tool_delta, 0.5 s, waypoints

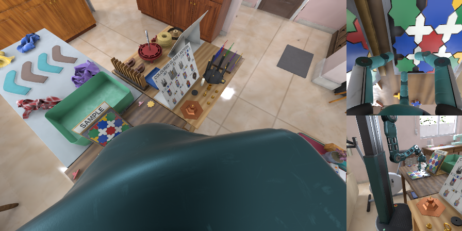R -307 769 108, 0 100 0, 36 0 -93, 56, tips 0 -36 152, 31 18 152, -32 18 152. Base. Camera 820, 0 91 41, 100 0 0

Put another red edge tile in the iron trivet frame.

R591411495500501521476t500513501i490494500m509494501 B500500500
